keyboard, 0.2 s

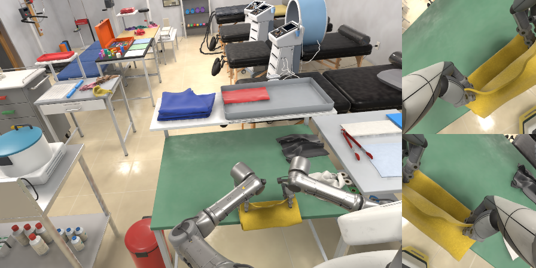R 307 982 791, 4 91 -42, -9 42 90, 0, tips 17 41 134, 26 53 136, 10 57 137, -11 52 131. L 108 982 784, -1 91 -42, -3 -42 -91, 0, tips 17 -42 134, 25 -54 136, 9 -56 137, -11 -52 131. Base. Camera 1028, -6 57 82, 99 10 0

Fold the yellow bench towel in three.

R> w1 thumb -5 -36 13 index 5 30 9 middle 2 23 5 ring 0 16 1 L> w1 thumb -6 37 14 index 4 -29 9 middle 2 -23 6 ring 0 -16 0
